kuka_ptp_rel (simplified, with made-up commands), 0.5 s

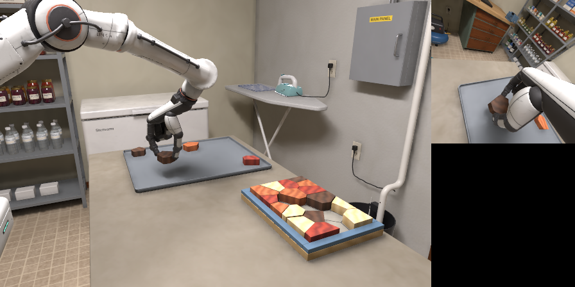R joints -26 54 60 8 95 -144, 592 394 930, 0 0 -100, -64 77 0, 33, tips 22 29 177, 22 104 178, 9 63 92, -15 60 82, -31 59 75. Torso joints 554. Base. Camera 390 -571 1283, 35 88 -32, 93 -37 -2

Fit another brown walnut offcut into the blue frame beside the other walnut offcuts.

PTP_REL {A1 6.04, A2 -6.81, A3 11.85, A4 10.65, A5 -15.73, A6 13.58}
GRIP(17.9)
